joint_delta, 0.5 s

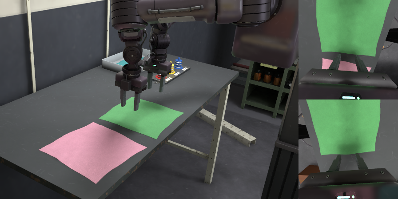R joints 79 24 -107 83 -67 -7 56, 486 -103 90, 0 0 -100, 100 4 0, 46. L joints 80 26 -109 86 -66 -7 62, 477 110 90, 0 0 -100, -100 -4 0, 46. Torso joints 844. Base. Camera -151 1100 671, 44 -79 -43, -86 -51 8

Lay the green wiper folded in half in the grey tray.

R439467473423560480450500 L434467480424558479470500 B500500500
